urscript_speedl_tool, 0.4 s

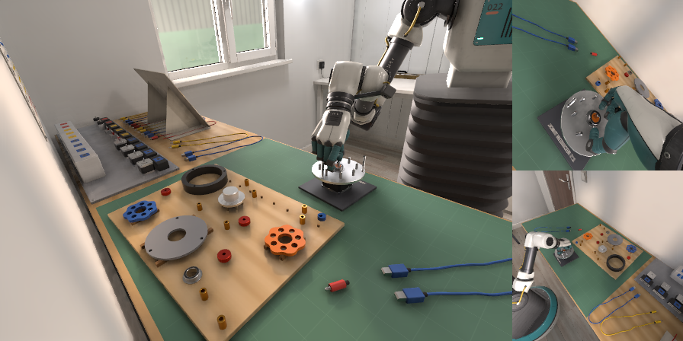R 170 323 577, 0 100 0, -51 0 -86, 25, tips 16 18 106, 16 72 108, 6 44 73, -10 40 65, -22 40 57. Base. Camera 387, -4 48 88, 100 9 0

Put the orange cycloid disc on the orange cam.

speedl(in_tool([-0.001, 0.000, -0.090, 0.00, 0.00, 0.00]), a=5)
rq_move(196)
set_thumb([0.003, 0.009, -0.001])
set_index([0.000, 0.000, 0.000])
set_middle([0.000, 0.000, 0.000])
set_ring([0.000, 0.001, 0.003])
set_little([0.002, -0.001, 0.003])
set_base([0.000, 0.000, 0.000])
